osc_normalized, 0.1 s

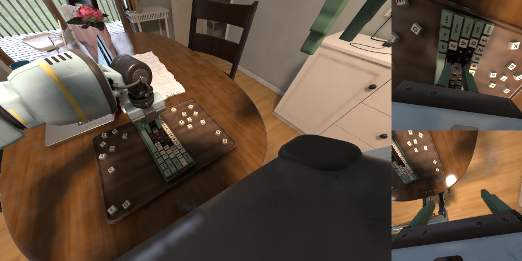R 330 -373 346, 0 0 -100, 0 -100 0, 110. L 552 -47 53, 0 1 -100, 12 -99 -1, 26. Base. Camera 212 -36 428, 53 -29 -79, -48 -88 0

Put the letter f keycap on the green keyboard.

[0.000, 0.000, 0.000, 0.000, 0.000, 0.000, -1.00, 0.000, 0.000, 0.000, 0.000, 0.000, -0.006, 0.42, 0.000, 0.000, 0.000]
